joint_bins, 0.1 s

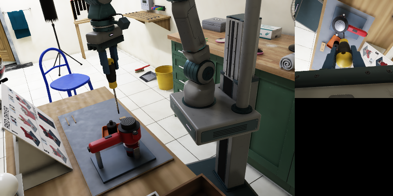R joints -16 12 16 80 -4 88 81, 470 223 379, 0 -1 -100, 76 66 0, 32. Torso joints 481. Base. Camera 514 949 647, -18 -86 -48, -96 25 -9

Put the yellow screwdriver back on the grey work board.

133 131 124 131 129 123 126 65 128 128 128 128
